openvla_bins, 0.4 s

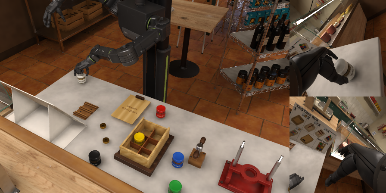R -480 -400 1297, 0 77 64, -72 44 -53, 81, tips 13 -10 103, 18 89 104, 3 90 105, -11 90 102, -24 88 86. L -408 -141 1532, -21 78 59, 94 -1 34, 43, tips 13 -2 105, 12 -77 105, 5 -36 62, -9 -34 55, -18 -33 50. Base. Camera 1712, 1 -77 -64

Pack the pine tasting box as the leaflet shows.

128 128 128 128 128 128 255 128 128 128 128 128 128 128 128 128 128 128 128 128 128 128 128 128 128 128 128 128 88 128 120 128 128 138 128 128 128 128 128 128 128 128 128 128 128 128 128
